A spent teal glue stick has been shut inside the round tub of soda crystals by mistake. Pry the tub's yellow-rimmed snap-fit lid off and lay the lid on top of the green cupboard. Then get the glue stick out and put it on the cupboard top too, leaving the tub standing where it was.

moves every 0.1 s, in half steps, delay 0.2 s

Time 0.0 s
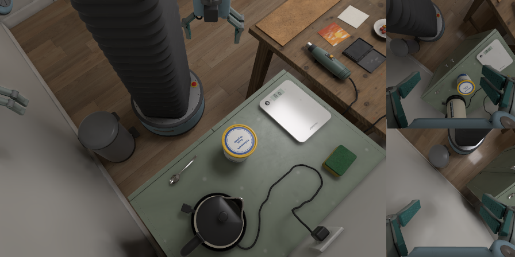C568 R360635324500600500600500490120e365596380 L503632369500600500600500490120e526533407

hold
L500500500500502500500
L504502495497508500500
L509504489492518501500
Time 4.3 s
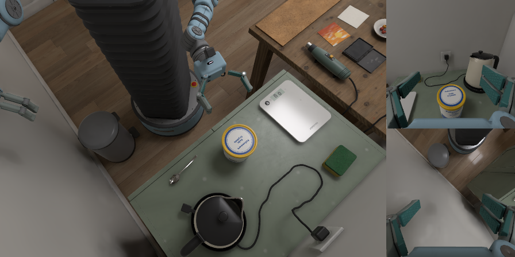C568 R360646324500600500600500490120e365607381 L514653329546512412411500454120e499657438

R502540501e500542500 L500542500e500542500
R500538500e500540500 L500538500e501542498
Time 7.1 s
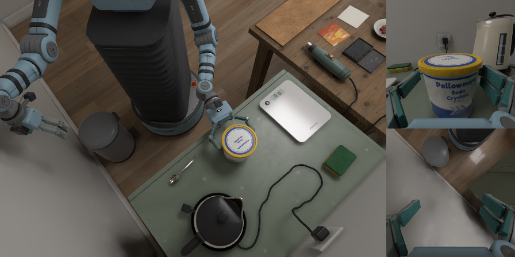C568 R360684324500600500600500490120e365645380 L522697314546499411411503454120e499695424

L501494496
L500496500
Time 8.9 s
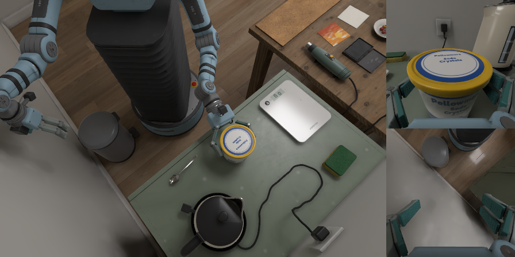C568 R360684324500600500600500490120e365645380 L522698309545519413412499453120e500693419

hold
hold
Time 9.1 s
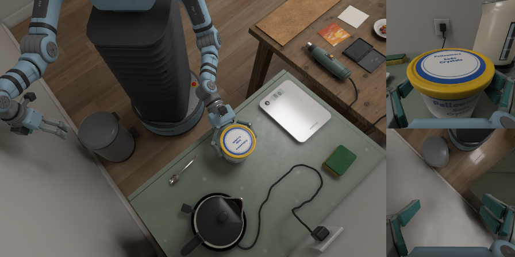C568 R360684324500600500600500490120e365645380 L523699309545519413411502455120e501693419

hold
R500500500
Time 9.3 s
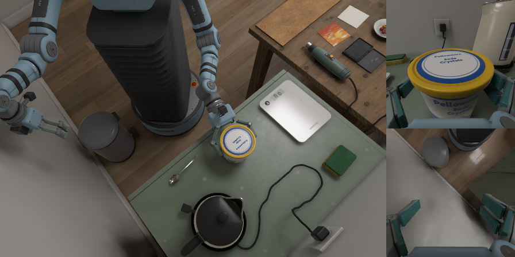C568 R360684324500600500600500490120e365645380 L523698309545519413411502455120e501693419

hold
hold
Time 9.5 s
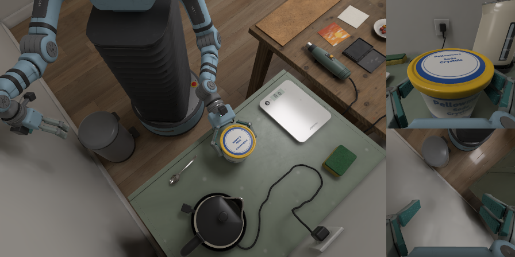C568 R360684324500600500600500490120e365645380 L523699309545519413411501455120e501693419

L490494523508498506500
L479488542516496515500
L476484547522496520500
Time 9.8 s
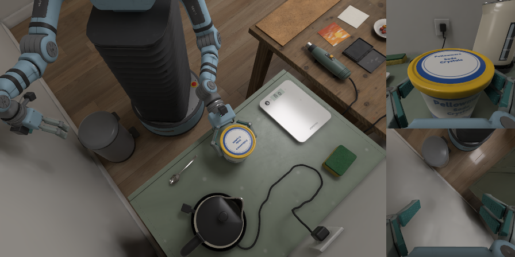C568 R360684324500600500600500490120e365645380 L523698309545519413411501455120e501693419

L477478538525494523500
L482474526528494522500
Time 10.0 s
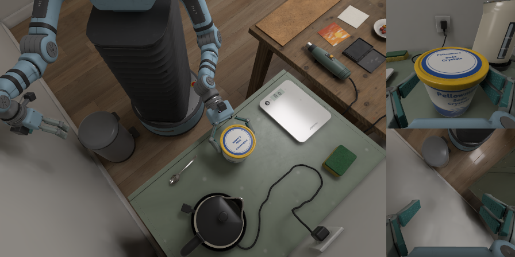C568 R360684324500600501600500490120e365645380 L521697314545526415412499453120e502693422

L489470511528494522500
L502468491527494524500
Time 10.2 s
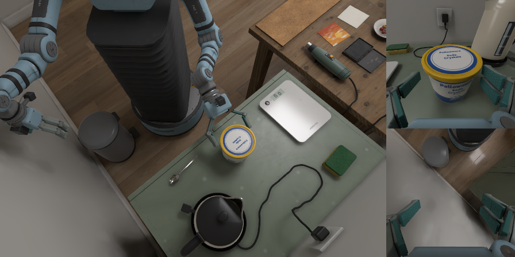C568 R360684324500600500600500490120e365645380 L518695318544537418413496451120e503693421

L514468476524494521500
L523476465519494515500
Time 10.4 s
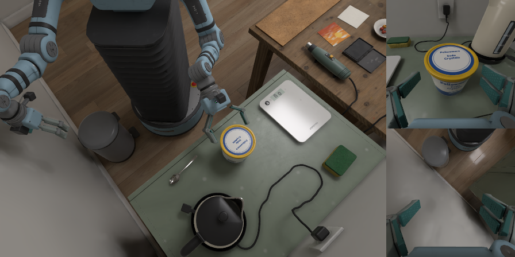C568 R360684324500600500600500490120e365645380 L517692320542549423414495449120e504691417

L527486460511496509500
L522494466
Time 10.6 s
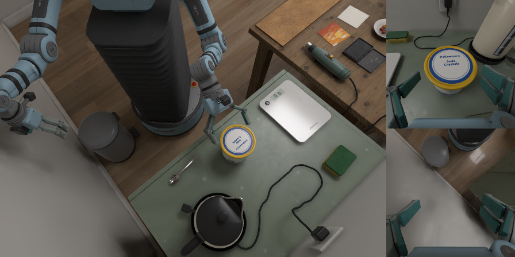C568 R360684324500600500600500490120e365645380 L518689317539559429416492447120e506686408

L515496478
L507498491
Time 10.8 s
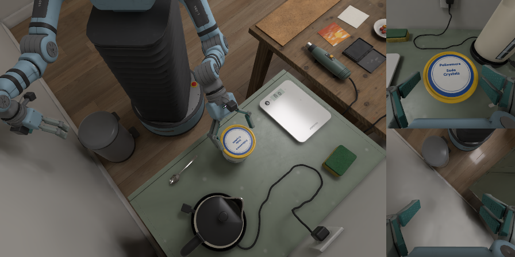C568 R360684324500600500600500490120e365645380 L521687313538563433417492445120e507682402

hold
hold
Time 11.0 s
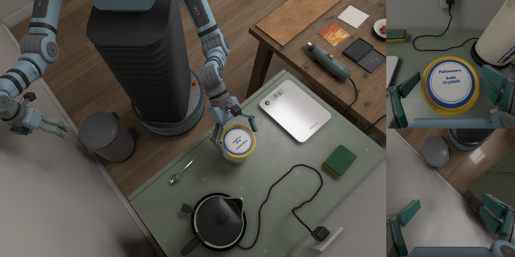C568 R360684324500600500600500490120e365645380 L523687310538564433417492445120e507680400

L500500500500500500492
L500500500
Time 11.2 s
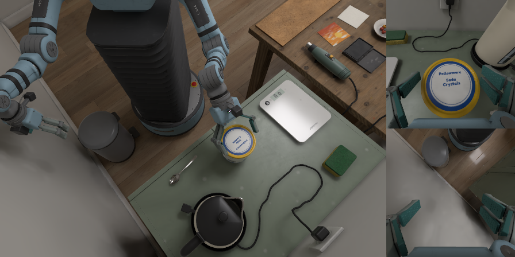C568 R360684324500600500600500490120e365645380 L523687310538564433417492445120e507680400

hold
hold
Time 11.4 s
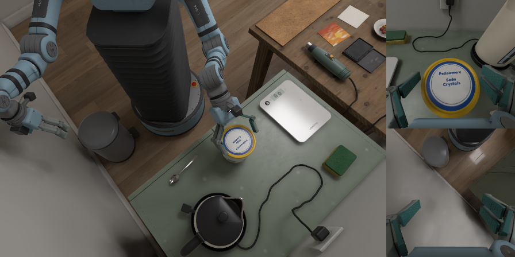C568 R360684324500600500600500490120e365645380 L523687310538564433417492445117e507680400

hold
hold
L500490500
